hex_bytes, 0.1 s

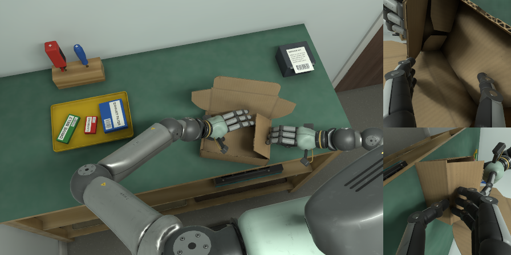R 292 1105 451, -85 50 19, -49 -87 7, 10, tips 0 -4 140, 23 28 148, 0 23 147, -23 15 145. L 154 1109 495, 71 63 30, -59 77 -25, 126, tips 0 73 146, 23 -70 148, 0 -73 147, -23 -73 147. Base. Camera 2004, 0 91 41, 100 0 0

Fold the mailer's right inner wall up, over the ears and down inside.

7FD8327F0800800800FFF8007BD82480081E80C80081980D80082680D8008008008008008000038008008008007F2800800800800800800800800800800
